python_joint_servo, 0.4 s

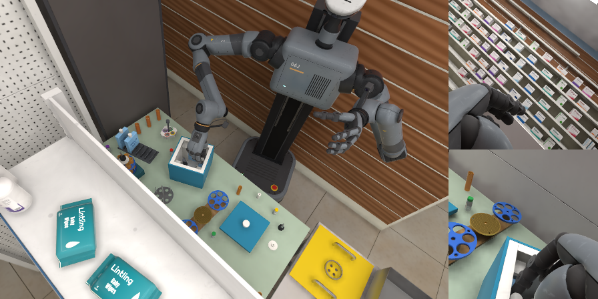R joints 0 74 -26 128 34 -53 64, 501 -282 127, 0 16 -99, 100 -10 -1, 4, tips 17 31 124, 24 58 125, 6 45 63, -14 43 56. L joints 18 47 9 143 -142 52 -71, 485 81 541, 49 -87 -1, -85 -48 -21, 96, tips 17 13 122, 29 -106 123, 6 -107 125, -18 -107 121. Torso joints 607. Camera 1035 -58 1049, -56 -14 -82, -40 91 12
right.servo_j([0.000, 1.300, -0.457, 2.236, 0.588, -0.918, 1.125])
right.gripper.move(0.004)
right.move_thumb(0.017, 0.031, 0.124)
right.move_index(0.024, 0.058, 0.125)
right.move_middle(0.006, 0.045, 0.063)
right.move_ring(-0.014, 0.043, 0.056)
left.servo_j([0.322, 0.818, 0.156, 2.494, -2.480, 0.905, -1.245])
left.gripper.move(0.096)
left.move_thumb(0.017, 0.013, 0.122)
left.move_index(0.029, -0.106, 0.123)
left.move_middle(0.006, -0.107, 0.125)
left.move_ring(-0.018, -0.107, 0.121)
torso.move(0.607)

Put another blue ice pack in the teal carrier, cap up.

right.gripper.move(0.008)
right.move_thumb(0.017, 0.028, 0.124)
right.move_index(0.024, 0.060, 0.125)
right.move_ring(-0.013, 0.043, 0.056)
